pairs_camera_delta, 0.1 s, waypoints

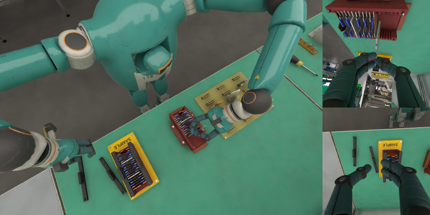R -253 153 460, 3 36 93, 85 -50 17, 21, tips 0 -20 145, 12 18 147, -12 18 147. L 135 94 562, -55 47 69, 46 86 -22, 0, tips 0 7 145, 12 -7 146, -12 -7 146. Base. Camera 713, -3 -36 -93

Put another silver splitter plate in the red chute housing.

R: position x=+0 y=+0 z=+0 rotation rx=-0.3 ry=+0.1 rz=-0.1 grip=+1 thumb thumb_x=+0 thumb_y=+0 thumb_z=+0 index index_x=+0 index_y=+1 index_z=+0 middle middle_x=+0 middle_y=+1 middle_z=+0 | L: position x=+0 y=+0 z=+2 rotation rx=+0.1 ry=-0.5 rz=-0.4 thumb thumb_x=+0 thumb_y=-22 thumb_z=-14 index index_x=+0 index_y=+17 index_z=-8 middle middle_x=+0 middle_y=+18 middle_z=-9 | base forward=-1 left=+0 turn_left=+0.0
